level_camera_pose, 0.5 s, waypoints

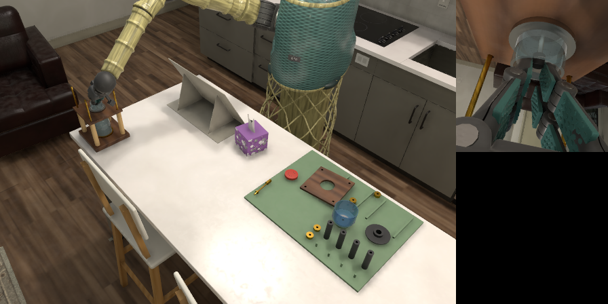R -595 1033 1483, -47 71 53, -76 -2 -65, 12. Base. Camera 1250, 0 67 74, 100 -1 0
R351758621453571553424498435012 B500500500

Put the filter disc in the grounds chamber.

R351758621453571553424498435027
